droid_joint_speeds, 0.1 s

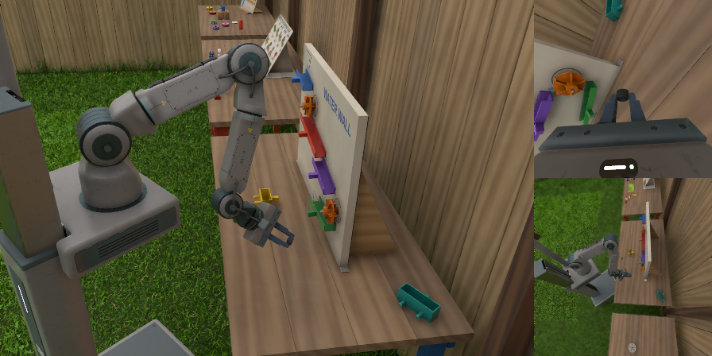R joints 21 63 -20 137 -12 -69 -100, 411 -281 119, 64 -39 -66, -75 -11 -66, 21. Torso joints 606. Base. Camera -401 -986 967, 61 60 -52, 71 -71 2

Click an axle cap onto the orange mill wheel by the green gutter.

[-0.57, 0.03, -0.24, -0.11, 0.36, 0.09, -0.89, 1.00, -0.001, 0.000, 0.000, 0.00]
